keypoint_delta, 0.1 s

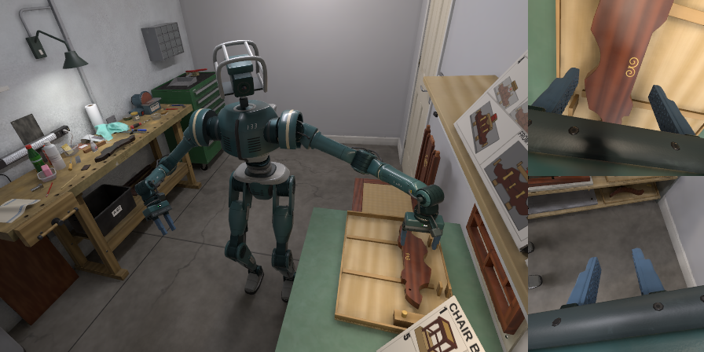R -493 817 917, 43 75 -50, -38 -35 -86, 41. L 462 803 730, 1 100 0, -95 1 30, 88. Base. Camera 1713, -6 54 84, 99 10 0

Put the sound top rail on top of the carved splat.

R500500500 L497526497 B500500500
